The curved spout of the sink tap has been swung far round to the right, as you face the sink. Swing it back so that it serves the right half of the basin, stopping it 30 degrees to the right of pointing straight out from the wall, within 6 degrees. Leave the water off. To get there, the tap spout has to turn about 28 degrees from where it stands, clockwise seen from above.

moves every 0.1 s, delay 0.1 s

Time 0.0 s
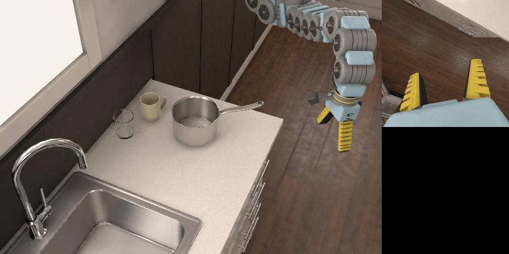C544 R599721469497600494474505596092e597668528

hold
R494498497497498500500
R484496491493496501500e499511506
R473494487489494502500e496509509
R467492485486491503500
R461492484485490504500e488516511
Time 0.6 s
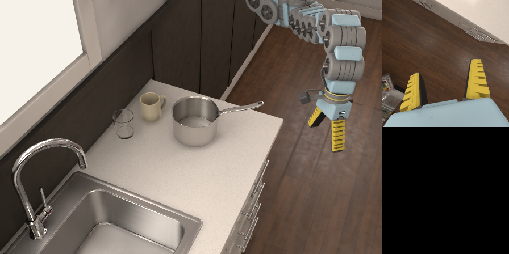C544 R589719464496598479465518592092e595673531

R458493484486490505500e484513511
R457492485486489505500
R455493487486489506500
R454492487487489507500
R454496490489488507500
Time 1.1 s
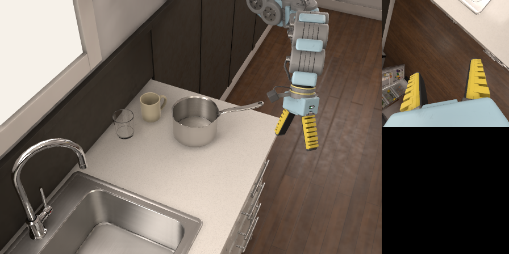C544 R565715456495589455445535576092e583681535

R452494492490488507500
R450494493491488507500e451524500
R450495495492488508491e439533498
R447498498494487509500e437528500
R449498501496486508482e447513504
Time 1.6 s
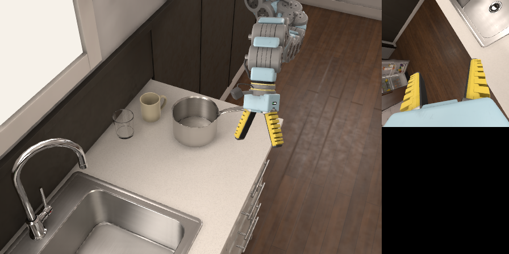C544 R538712453494580441424535555083e556692536

R451494502497486507500e455501505
R452492505497487507489e458498504
R461491505498489506500e460500503
R474494505500492504500e468501501
R486497503
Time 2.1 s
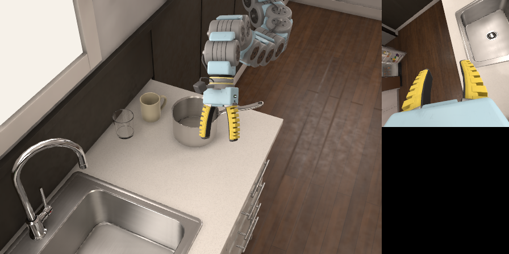C544 R515708454498578437410527536064e535692537

hold
R500499500499500500500
hold
hold
R501500499 B501500498
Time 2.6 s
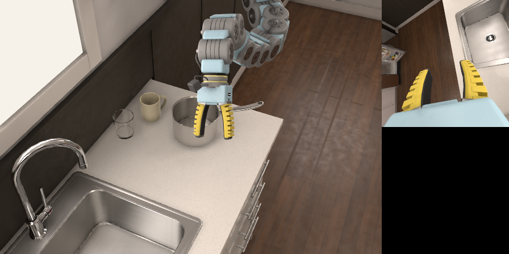C544 R515708455499577436410527535064e533693537

B506500488
B513500474
B520500458
B527501446
B531503437
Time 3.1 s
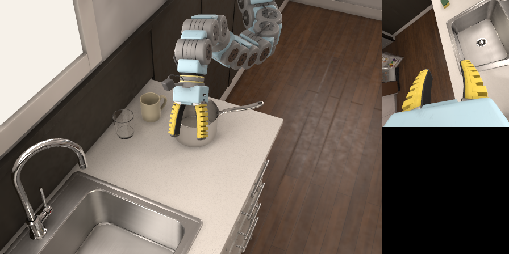C544 R487708455491577437415527545064e515693535

B534504432
B534506430
B533508432
B529508438
B524508448
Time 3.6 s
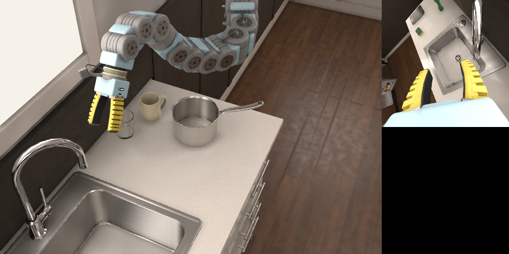C544 R430707466475577441429527565064e478693536

B518507461
B511505475
B504502489
hold
hold
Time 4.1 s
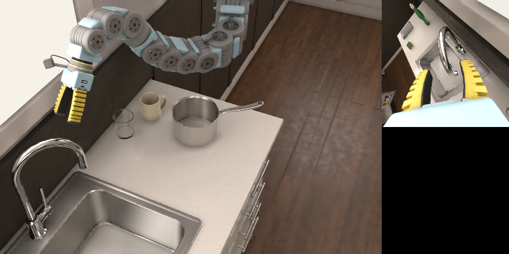C544 R413708472471577443435527571064e467693538

hold
hold
hold
R496510491
R492521482
R491526478500501500500
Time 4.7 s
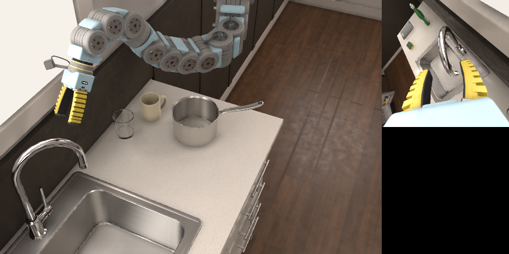C544 R412710469470577444435527571064e467694535

R491527479500501500494
R492522481
R493517487500501500483e494510492
R495513491e494510496
R497510495e497507498
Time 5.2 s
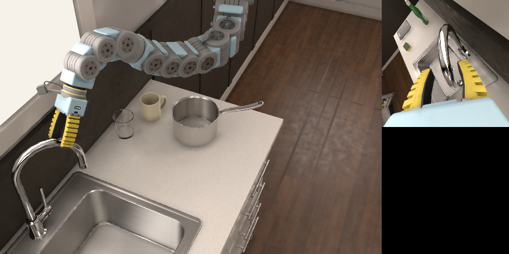C544 R408722459470578444436527572047e465699529

R499505497e500503501
Re501501502
hold
R501500500500499500460
R501500500500500500460
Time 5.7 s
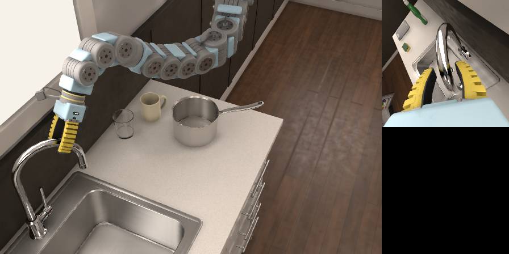C544 R408724458470577444436527572047e465700529

R500500500500500500460
R500500499500500500464
hold
R500499500
hold
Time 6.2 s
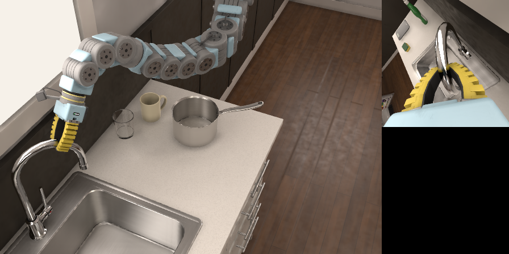C544 R408724458470578444436527572016e465700529

R502499496500504500500
R504499492500508500500
R507499486499512500500
R508499483500515501500
R508498481500517501500
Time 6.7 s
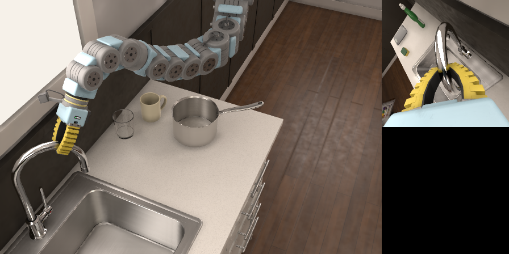C544 R409725454463577449446527580014e472699522

R507497481500517500500
R506497481500516500500
R506496481499516500500
R506495484499513500500
R505494489499508500500
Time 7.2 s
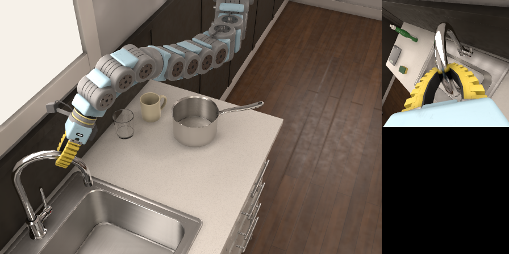C544 R412725445449578463474527593010e482687510

hold
R504494497500501500500
hold
hold
R505494498499500501540
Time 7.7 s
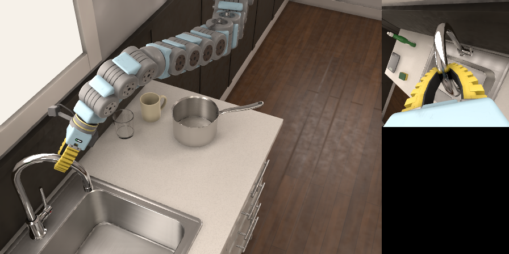C544 R412725443447578466478526594010e482684509

R505493498499500501540
R506493499499500500540
R503496502500500500536e499510500
R505492504
R509487506
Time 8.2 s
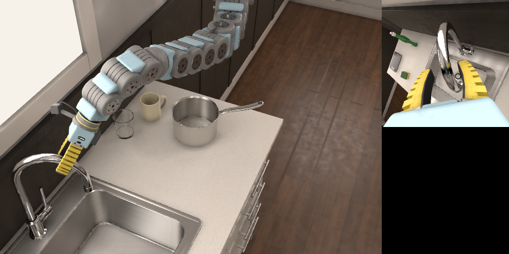C544 R414722443446577465478527594064e484688509

R517477510
R521468515
R524466515
R522469513
R517475510
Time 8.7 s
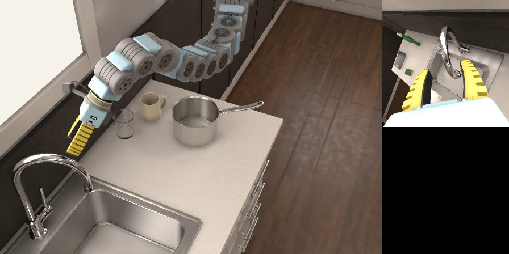C544 R425707450446576464477528593064e490689511

R511482507
R505491504
hold
hold
hold
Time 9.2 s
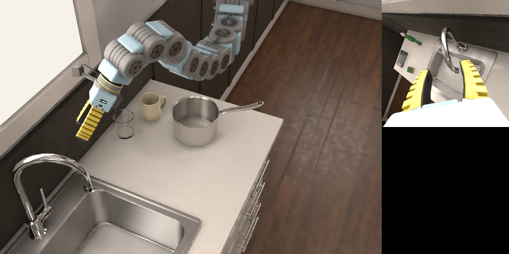C544 R429701453446577465478527594064e491686511

hold
Re505494501
Re506493501
Re505494501
Re505495501
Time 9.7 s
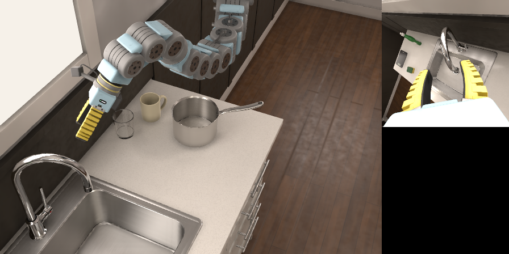C544 R429701453447577465478527594064e492685510

hold
hold
hold
hold
hold
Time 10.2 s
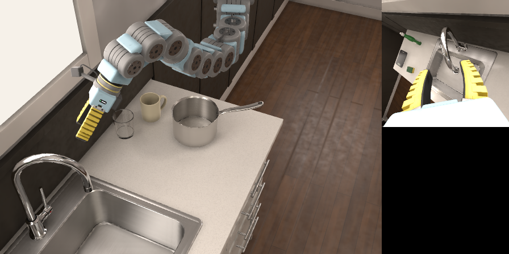C544 R429701453447577465478527594064e493684511

hold
hold
hold
hold
hold
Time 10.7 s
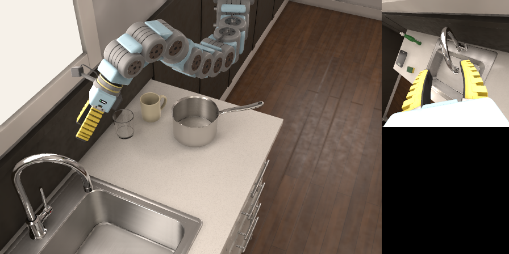C544 R429701453447577465478527594064e493684511

done
